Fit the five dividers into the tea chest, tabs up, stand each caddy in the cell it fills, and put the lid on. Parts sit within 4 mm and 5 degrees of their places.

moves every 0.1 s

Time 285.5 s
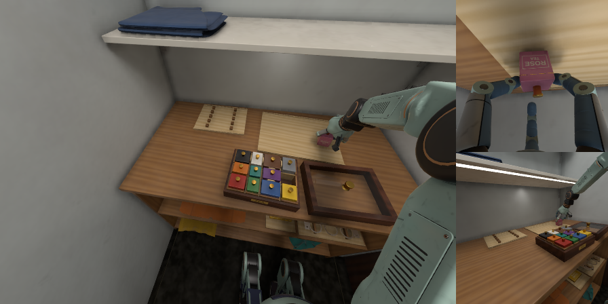C551 R620623376523583551438472573058t500473645i533524648m462522646e573528275

R500501500
hold
Rt500498501i494493499
Rt500499501i498497500
Rt500500499i501501500m499501500
Rt500500499i505503500m497502500
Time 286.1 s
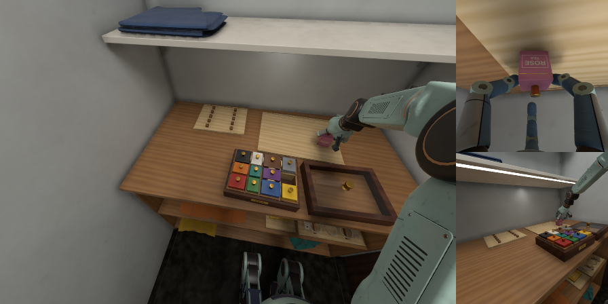C551 R620623376523583551438472573060t500470646i532524648m462522646e573528275

Rt500497499i506503500m495503500
Rt500488501i505500499m497501500
Ri501497499m501499500
Ri499496499m505497500
R500498500i499497499
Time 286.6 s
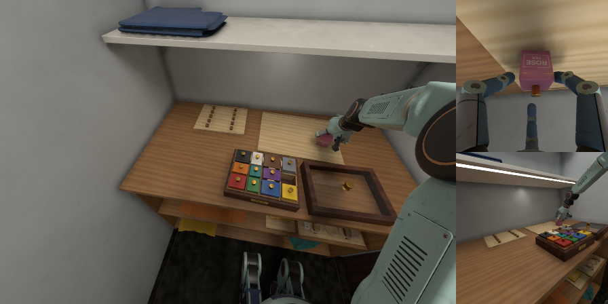C551 R620623376523583551438472573071t500459646i537523647m460522646e573528275

R500492499
R499486498
R499481497
R499479498i500499500
R499487499
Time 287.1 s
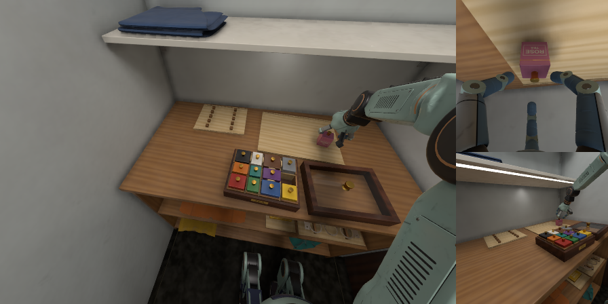C551 R620615375523583551438472573068t500458646i537522647m463521646e571525272

R500496499
R500500500
R500500500
R500500500500501500500t500505500i495497500m505497500
R500500500500503502500t500511500i489494500m510494500
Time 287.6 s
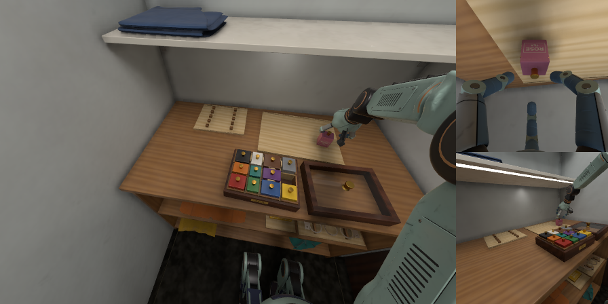C551 R620614375523583551438472574066t500459646i536521647m464520646e571525271

R500500500499505505500t500511500i489494500m510494500
R500500500498508508500t500511500i489494500m510494500
R500500500498511509500t500511500i490494500m510495500
R500500500497513511500t500504499i494496498m506497498
R500500500496514512500t500503500i496498500m503499500
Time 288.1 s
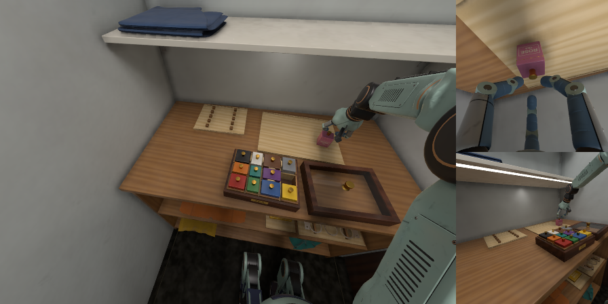C551 R619614374519588544456467584032t500476646i521512647m479512646e573526274

R500500500496514512500t500504499i494497498m505497498
R500500500496515511500t500511496i487493494m512493495
R500500500495516511500t500501500i498498499m502499500
R500500500495515510500t500505498i493496497m507496497
R500500500495515510500t500495503i507504504m495503504
